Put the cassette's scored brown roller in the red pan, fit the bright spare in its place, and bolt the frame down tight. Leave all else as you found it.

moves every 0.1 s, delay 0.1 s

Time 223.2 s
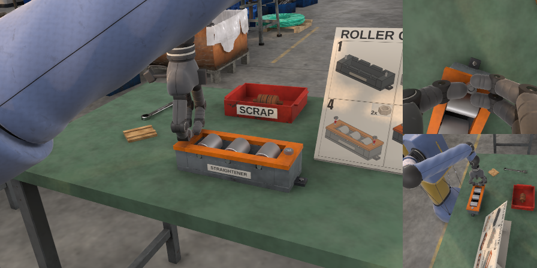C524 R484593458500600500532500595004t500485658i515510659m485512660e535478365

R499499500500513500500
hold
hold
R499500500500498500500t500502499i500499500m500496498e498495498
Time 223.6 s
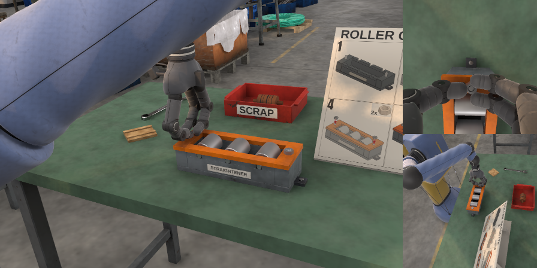C524 R484593458500600500551500586004t500485658i515510659m485512660e535479366

R499500500500497500500t500501500i500499500m500499500e495490499
R499499499500496500500t500499500i500501500m500501500e494489499
R499499499500495500500t500497500i500503500m500503500e494491499
R499500500500495500500t500496500i500504500m500505500
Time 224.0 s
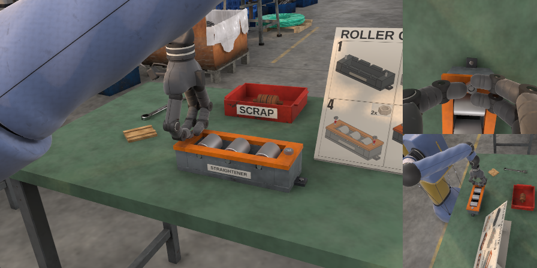C524 R484593458500600500547500588005t500484658i515510659m485512660e533475365

R499499500500493500500t500496500i500505500m500505500
R499499500500486500500t500499500
R499498499500477499500i500504500m500502500
R499498499500466499500t500500501i500503501e497495499
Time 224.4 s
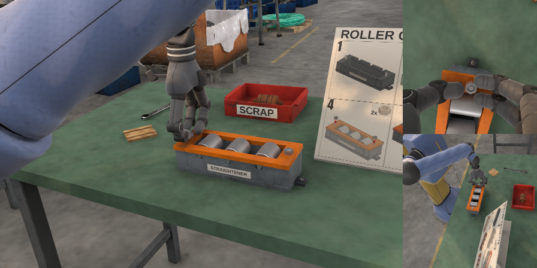C524 R484593458500600500532500595013t500480658i515515659m485517660e532474365

R499498500500456500500i500503501
R500499501500453500500e497494499
R500499500500454500500m500501500
R500499500500455500500
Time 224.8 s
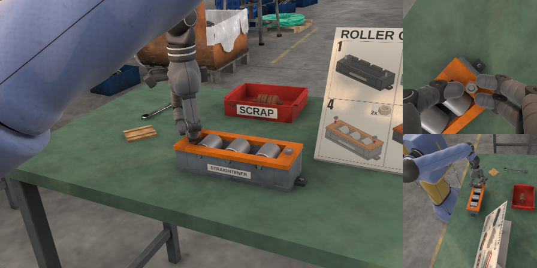C524 R485593458500600500471500596015t500480659i515518660m485518660e531471365

R500499500500453500500
R500499501500453500500
R499499501500452500500
R499499501500451500500
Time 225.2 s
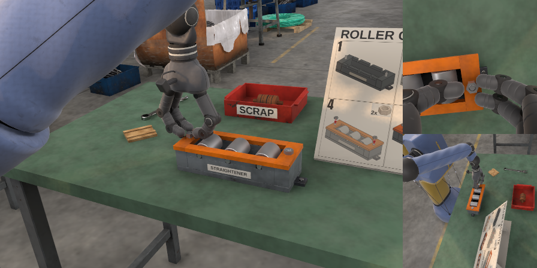C524 R485593458500600500417500555016t500480659i515518660m485519660e530470365

R499499501500451500500e496494500
R499498501500452500500
R498498501501452500500e494492500
R498499501501452500500
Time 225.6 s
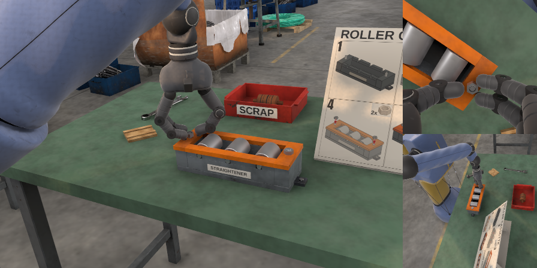C524 R485593458500600499401500487016t500480659i515518660m485519660e528467366

R498499501500451499500
R498499501500451500500e495493502
R498498501500452500500
R498498500501452500500e495493499
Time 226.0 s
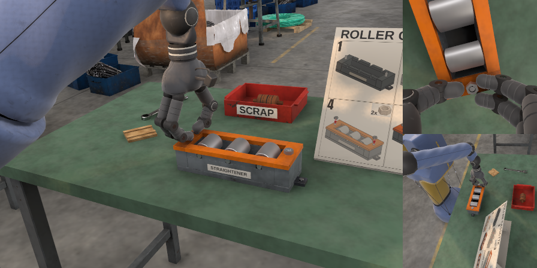C524 R485593459500600499434500425016t500480659i515518660m485519660e525464366

R497499500501451500500
R498499500500452500500e494493501
R498498501500451500500
R497498501500450500500e493492501
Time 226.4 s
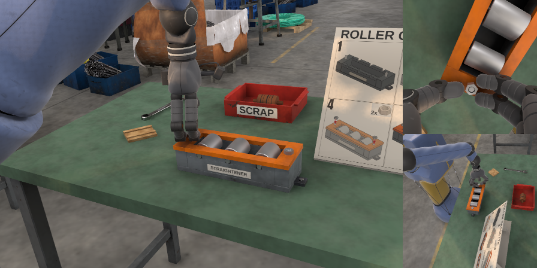C524 R485593459500600500499500400016t500480659i515518660m485519660e523460367

R497499499500450500500
R497499499501449500500e494492499
R498498499501450500500
R498498499500450500500
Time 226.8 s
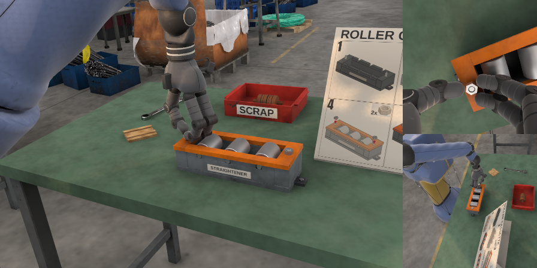C524 R484593459500600500567500426016t500480659i515518660m485519660e519456367

R498499499500451500500e493493501
R499499499500451500500
R499498499501451500500
R499498499500457500500e494493500
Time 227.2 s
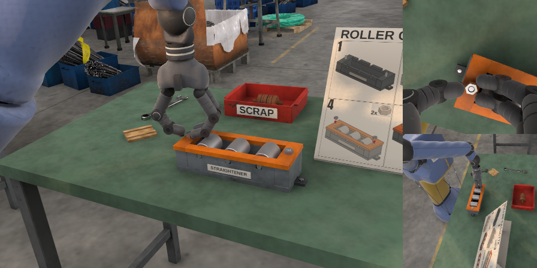C524 R484593459500600500599500489016t500480659i515518660m485519660e516452367

R499499499500475500500
hold
hold
hold
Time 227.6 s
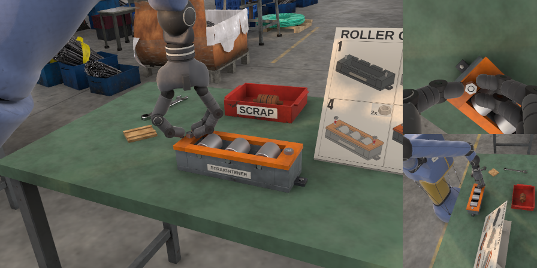C524 R484593458500600500598500520016t500480659i515518660m485519660e514450367

R498498500500502500500t500505500i500495500m500495500e505506500
R498498500500503500500e509510499
R499499500500504500500t500505500i500495500m500495500e512513499
R499499501500506500500t500499500i500495500m500495500e512513499
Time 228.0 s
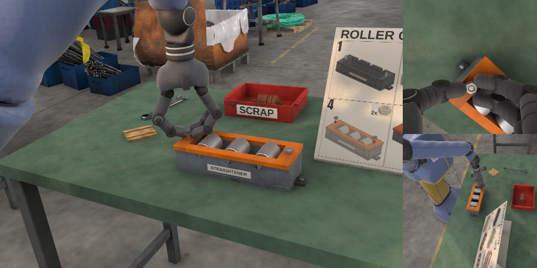C524 R484593458500600500599500517008t500484659i515514660m485515660e515452367

R499500501500513499500i500495500m500495500
R499499501500521499500i500495500m500495500
R498499501500533500500i500500499m500499500
R498499501500544500500t500503499i500500499m500499499e509511500
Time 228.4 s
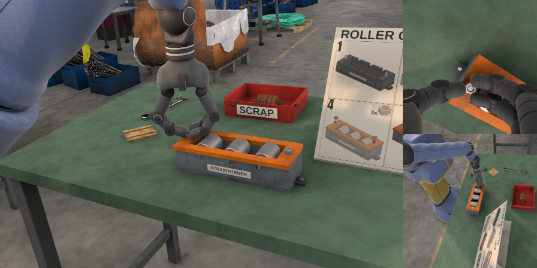C524 R484593458500600500600500493005t500482659i515509660m485511661e518455367

R499500501500549500500t500505498i500498499m500497498
R499500501500549500500t500505497i500497498m500496497e508510500
R499499501500548500500
R500499501500548500500t500505498i500497499m500495497
